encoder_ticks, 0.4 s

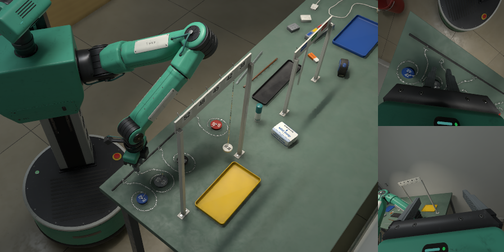R joints 72 24 -13 122 -107 79 27, 513 -95 522, 54 84 -7, 83 -54 -15, 110. L joints -38 125 24 136 -84 58 -57, 393 306 61, -1 1 -100, -86 51 1, 25. Torso joints 533. Camera 1330 294 1442, -61 13 -78, 23 97 -1
2864,2323,1901,3434,830,2942,2354,110,1611,3470,2323,3596,1093,2713,1395,25,533

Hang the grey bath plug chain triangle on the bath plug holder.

2864,2323,1901,3434,830,2942,2354,110,1545,3485,2310,3596,1015,2662,1432,25,533
